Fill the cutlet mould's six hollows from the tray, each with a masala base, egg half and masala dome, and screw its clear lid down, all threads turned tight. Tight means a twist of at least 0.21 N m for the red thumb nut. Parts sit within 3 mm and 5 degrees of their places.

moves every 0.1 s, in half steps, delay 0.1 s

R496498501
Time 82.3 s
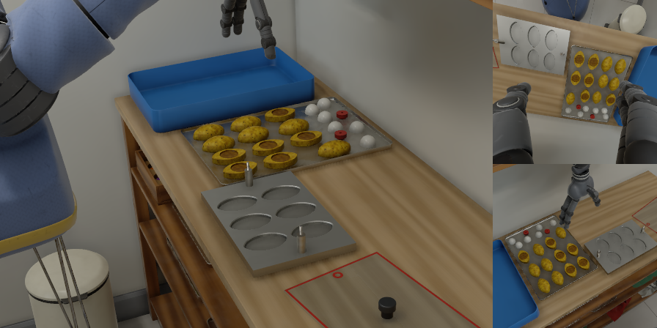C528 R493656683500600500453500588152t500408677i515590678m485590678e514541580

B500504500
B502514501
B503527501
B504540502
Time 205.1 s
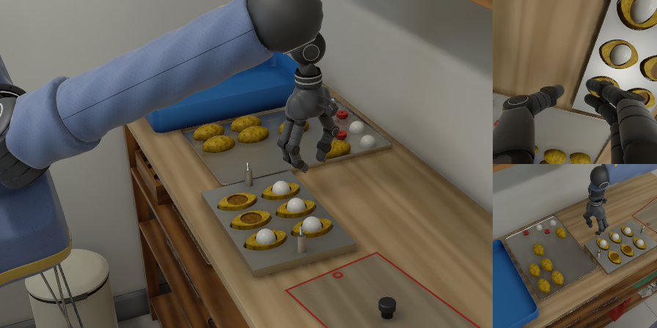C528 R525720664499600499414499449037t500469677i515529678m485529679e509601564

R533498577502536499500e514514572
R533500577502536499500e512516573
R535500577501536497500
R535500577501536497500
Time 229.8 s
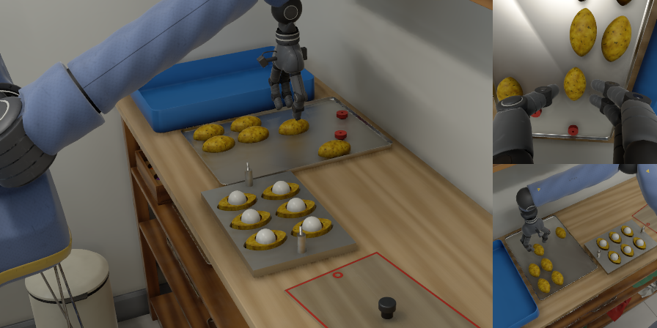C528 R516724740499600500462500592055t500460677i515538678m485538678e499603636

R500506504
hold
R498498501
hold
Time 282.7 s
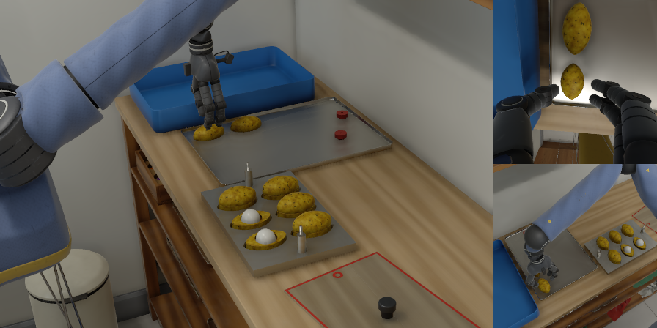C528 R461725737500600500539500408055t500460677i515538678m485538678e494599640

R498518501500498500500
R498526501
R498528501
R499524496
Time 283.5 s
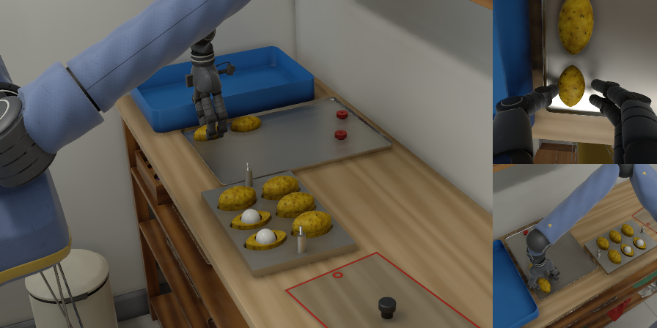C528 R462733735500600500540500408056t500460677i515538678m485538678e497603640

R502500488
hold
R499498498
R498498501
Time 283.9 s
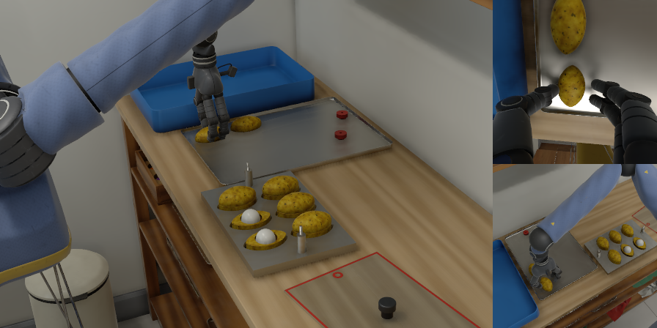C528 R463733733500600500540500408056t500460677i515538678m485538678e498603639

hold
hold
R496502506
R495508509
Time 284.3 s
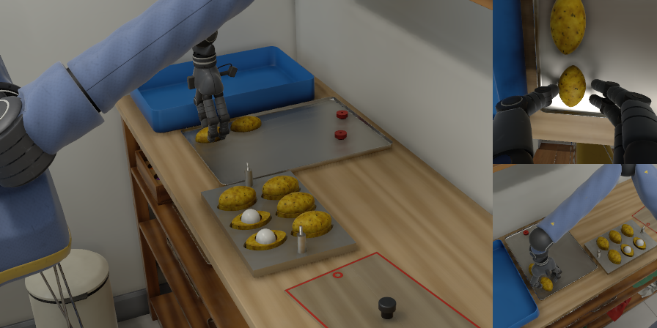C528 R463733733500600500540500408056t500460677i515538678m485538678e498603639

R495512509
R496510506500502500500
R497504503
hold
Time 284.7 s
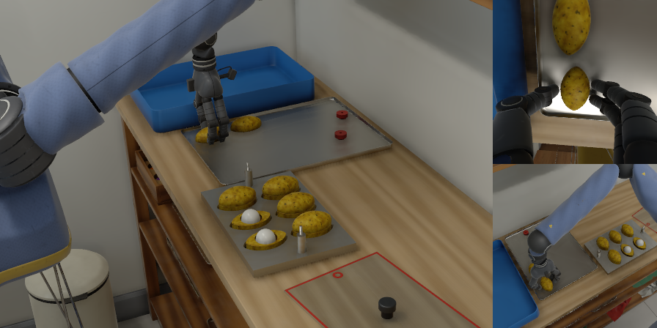C528 R462736735500600500539500408056t500460677i515538678m485538678e497605641

R498500501
hold
Rt500504500i500496500m500496500
Rt500505500i500495500m500495500
Rt500505500
Rt500505500i500495500m500495500
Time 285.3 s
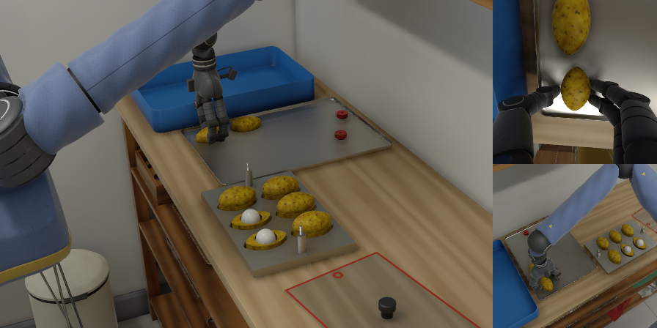C528 R463736735500600500539500408049t500464677i515535678m485535678e497605641

Rt500501500i500499500m500499500
Rt500503499i500498499m500498499
R498498501t500505498i500496499m500496499
R498490501
R498476501t500505499
R499454496e492470486
R499440487
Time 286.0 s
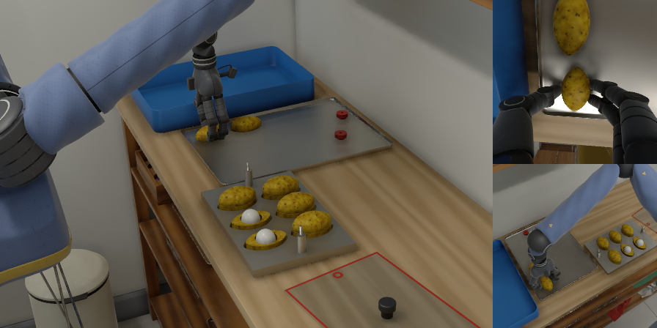C528 R463732735500600500539500408047t500465676i515534678m485534678e497602639

R505438468
R509450447
R517462422
R519476406
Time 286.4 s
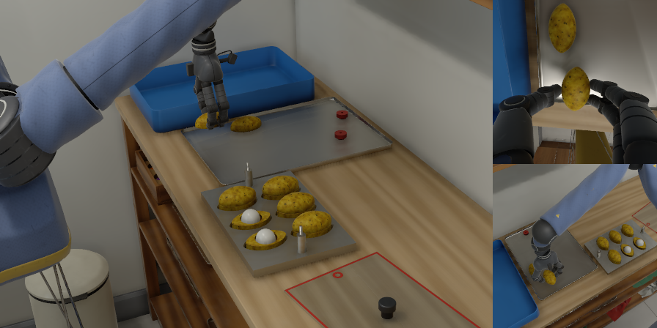C528 R465721726500600500539500408047t500465676i515534678m485534678e499594626

R520480399500502500500e523486405
R520482399e517486403
R520482399e517490401
R521482401e514494400
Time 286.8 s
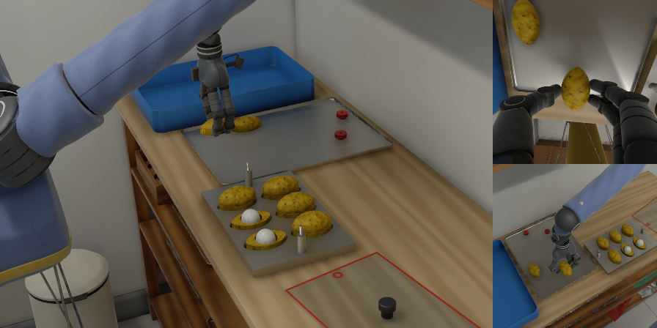C528 R469717706500600501539501408047t500465676i515534678m485534678e502592609

R522482399498502501500e510496395
R521484397
R521486397
R522490399497502499500
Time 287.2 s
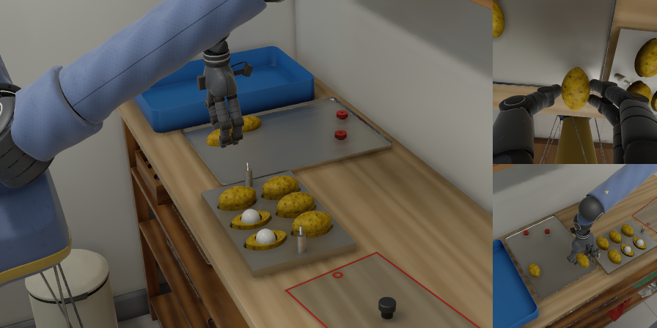C528 R475714681500600501538501407047t500465676i515534678m485534678e505591578

R523492401e495506395
R522496399e491510390
R521496397e490518388
R521498397e487524387
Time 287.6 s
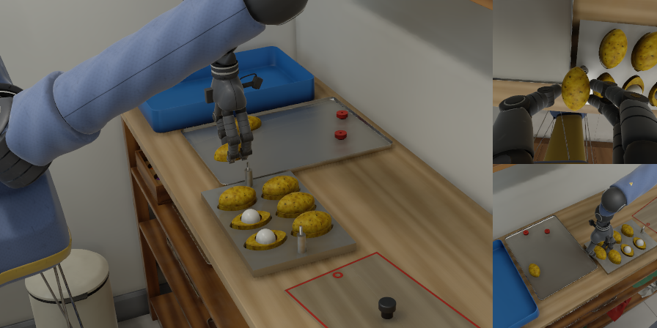C528 R481713658500600501537501407047t500465676i515534678m485534678e503593553

R522498399498502501500e481526387
R522500399e477532387
R521508406e478540397
R520520415497502499500e482546410
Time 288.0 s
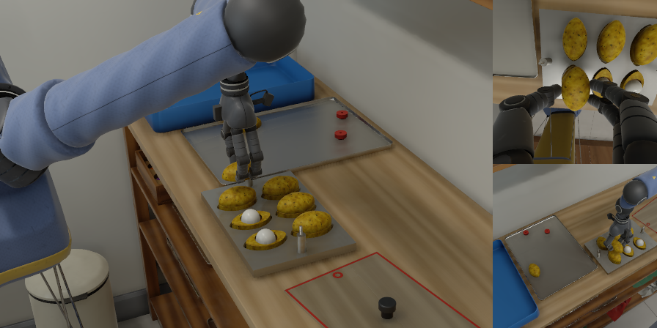C528 R486713635500600501536501407047t500465676i515534678m485534678e499600528

R514528437e488540438
R507530458
R503522481
R500512494
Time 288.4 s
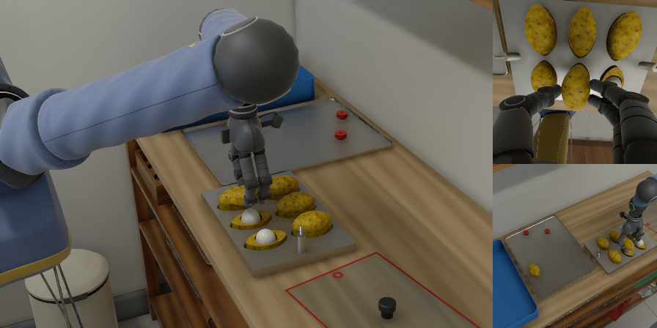C528 R489720623500600501536501407047t500465676i515534678m485534678e497607518

R499502498
R497498499
hold
hold
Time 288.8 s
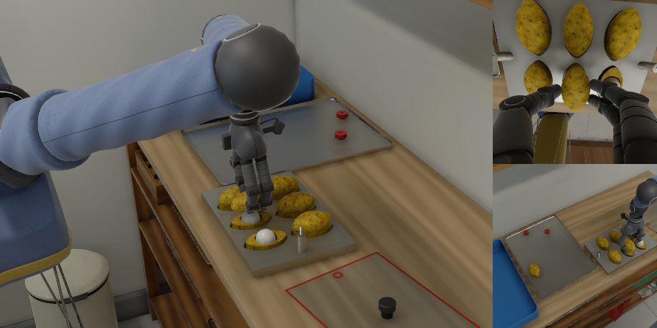C528 R489721622500600500536500407047t500465676i515534678m485534678e497607518

hold
hold
R496508501
R495518504
R495524504
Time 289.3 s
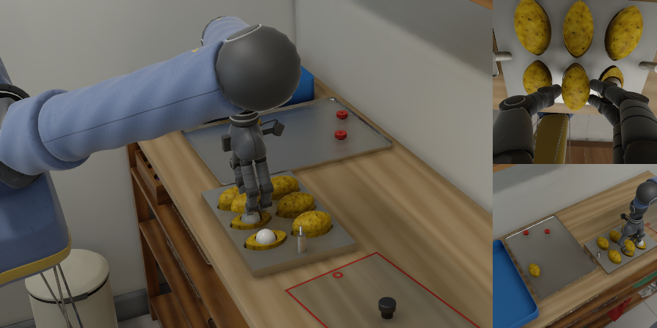C528 R489723622500600500535500407047t500465676i515534678m485534678e498608519

R497524503
R496520501
R496514500
R498506501
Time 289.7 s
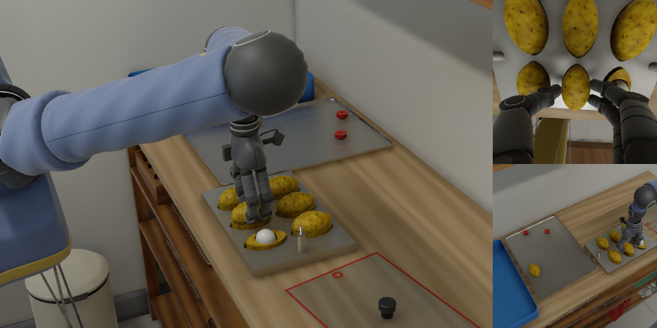C528 R489728623500600500536500407047t500465676i515534678m485534678e500611520

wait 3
Rt500502500i500498500m500498500
Rt500501500i500499500m500499500
Rt500499500i500501500m500501500
Rt500497500i500503500m500503500
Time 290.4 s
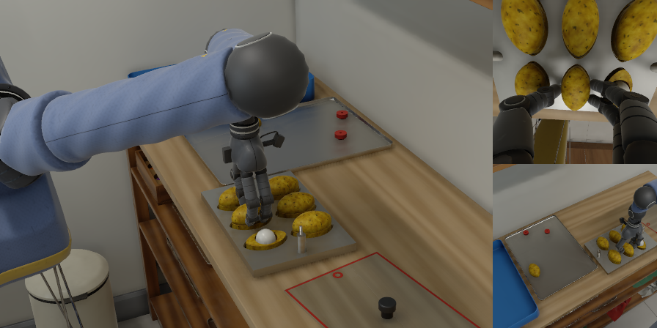C528 R489729623500600500536500407049t500464677i515535678m485535678e500611520

Ri500504500m500504500
Rt500497500i500502500m500502500
Ri500501500m500501500
hold
R496492501
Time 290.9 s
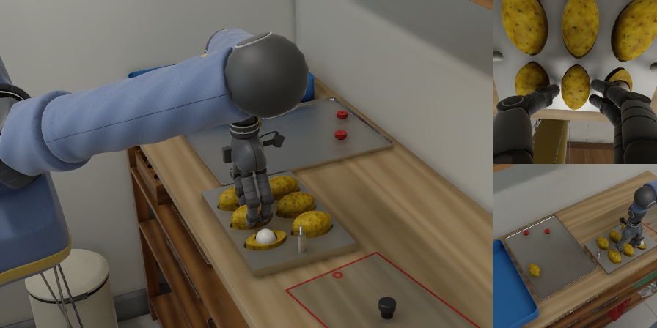C528 R489729623500600500536500407055t500461677i515538678m485538678e500611520

R496482501e493492492
R498464505i500501500e489482494
R498442512e485474495
R497436529e491466516
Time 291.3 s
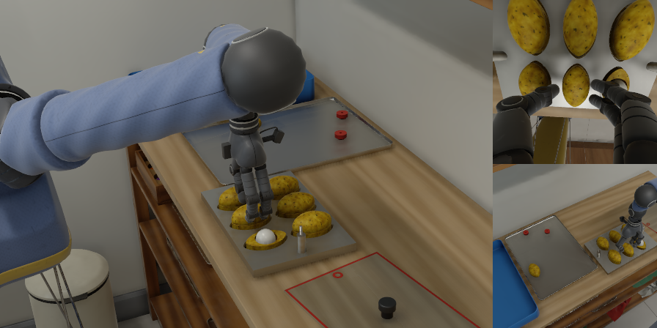C528 R489723623500600500535500407055t500460677i515538678m485538678e498606520

R495444553m500501500e502460542
R497464579e515464571
R496482598e525470596
R495494607e528478607
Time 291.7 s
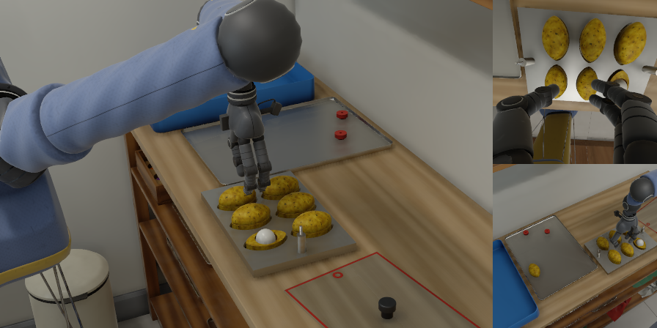C528 R489713637500600500536500407056t500460677i515539678m485538678e501597537

R495498612e525484611
R497498611e521488608
R496498609502502499500e516492606
R494498610e513496604
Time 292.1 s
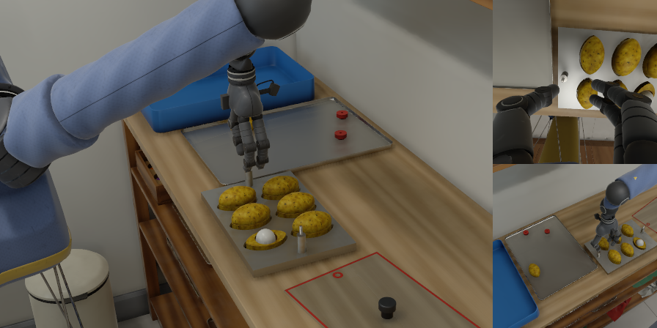C528 R488713661500600499535499406056t500460677i515539678m485539678e505593563

R495500612e509500604
R495500612e506502603
R496506609e504508602
R497508611e500510603
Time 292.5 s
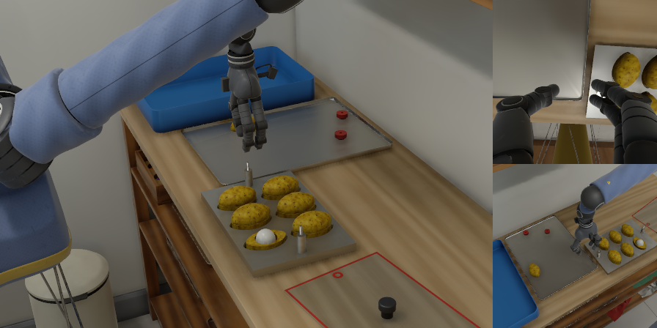C528 R487714685500600499535499406056t500460677i515539678m485539678e506592588

R496512609502502499500e497516602
R496512609e495518601
R496514609e490520599
R497514611e486520600
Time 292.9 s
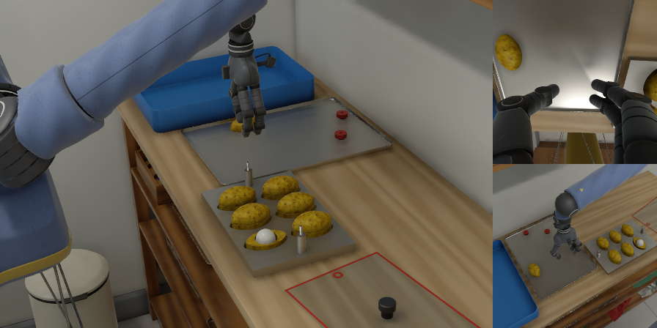C528 R487717710499600499534499406056t500460677i515539678m485539678e503595612

R496514609e483524599
R497514607e479524594
R497516600e476526591
R497518585
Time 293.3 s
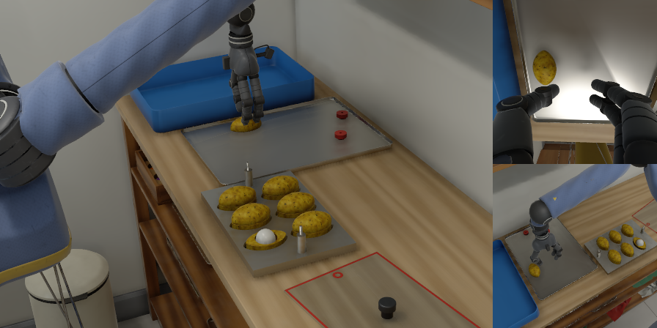C528 R486720731499600499534499406056t500460677i515539678m485539678e499598628

R498518565
R499514541
R499510520
R498504507502502499500
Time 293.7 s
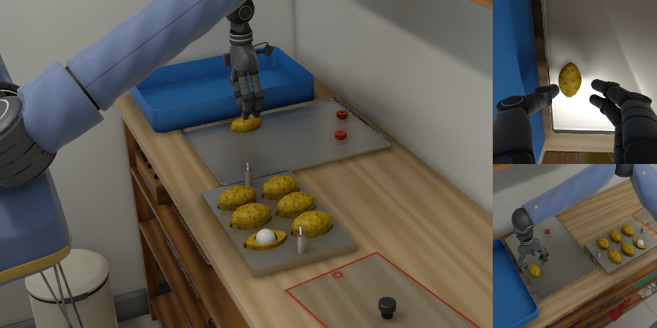C528 R486725746500600499534499406056t500460677i515539678m485539678e495603643

hold
hold
R496498501
hold
hold
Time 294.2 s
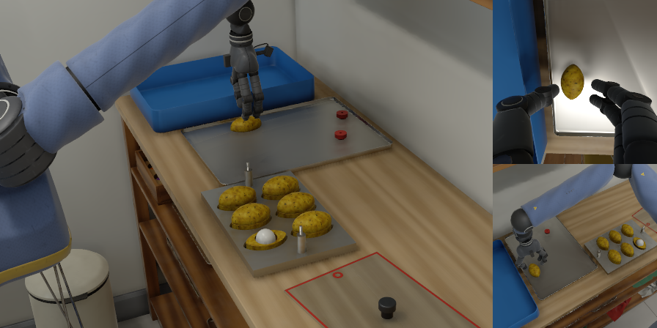C528 R486725747500600500533500406056t500460677i515539678m485539678e495603643

hold
R497510499
R497520499
R496528500
R496528500
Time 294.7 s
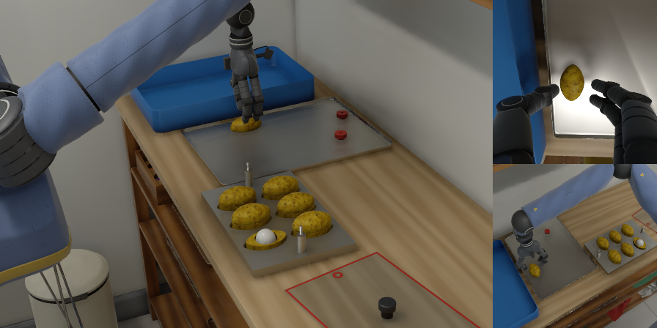C528 R486728747500600500533500406056t500460677i515539678m485539678e496606643

R498522494501498497500
R501510491
R502502488500500500500
R503500486
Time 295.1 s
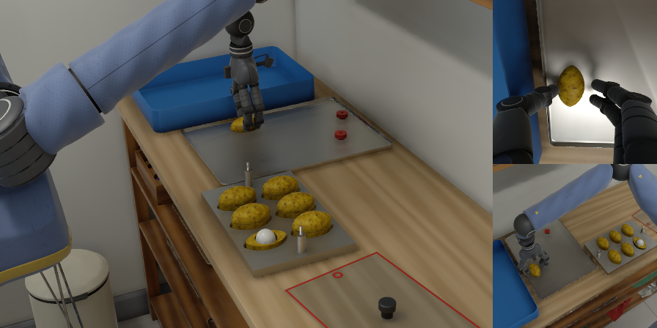C528 R486733745500600500534500406056t500460677i515539678m485539678e498607642

R505500485
R504498488
R500498494
R497498499
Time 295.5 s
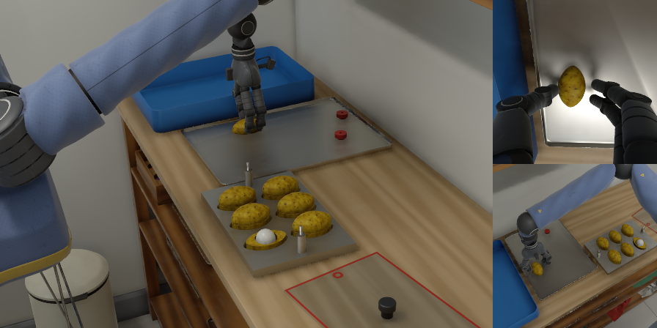C528 R487733743500600500533500406056t500460677i515539678m485539678e499607640

hold
hold
R495502504500502500500
R495508509500506500500
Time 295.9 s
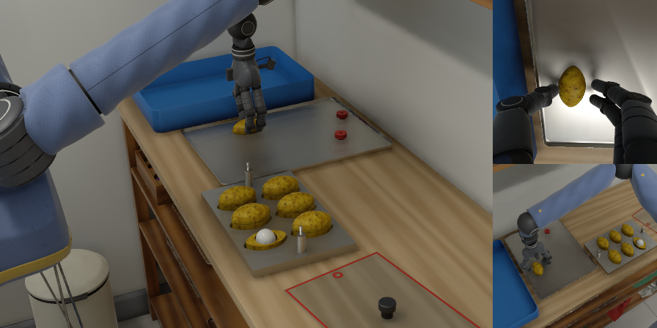C528 R487733742500600500534500406056t500460677i515539678m485539678e499607640

R495512509
R496512506
hold
hold
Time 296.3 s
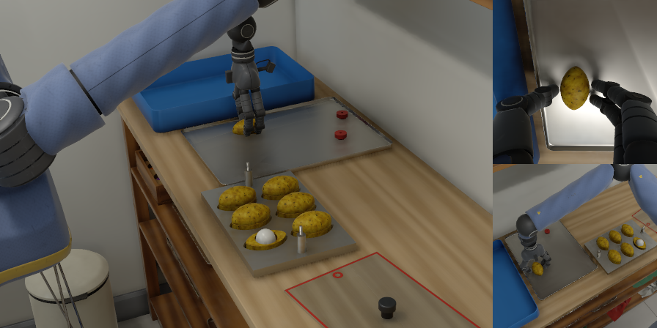C528 R487736744500600500531500405056t500460677i515539678m485539678e499609642

Rt500505500i500496500m500496500
Ri500495500m500495500
Rt500505500
Rt500506500i500495500m500495500
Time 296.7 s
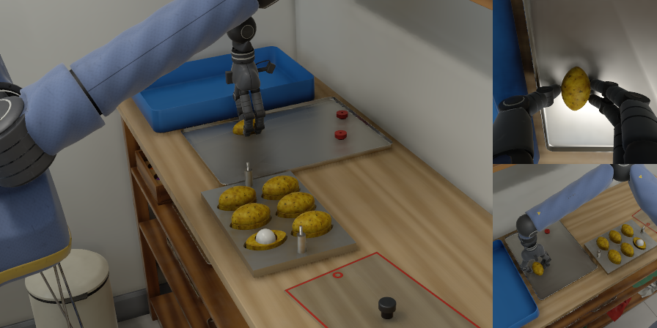C528 R487736744500600500531500405048t500464677i515535678m485535678e499609642

Rt500502500i500499500m500499500
Rt500504499i500497500m500498500
Rt500505498i500496499m500496499
R498490501t500506498i500495499m500495499
R497476499
R498454494
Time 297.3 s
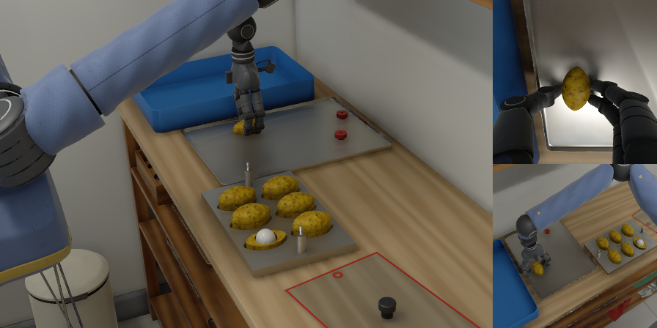C528 R487734744500600500531500405047t500466676i515535678m485535678e499608641

R497438486e491462482
R498438467
R499448444
R505464421
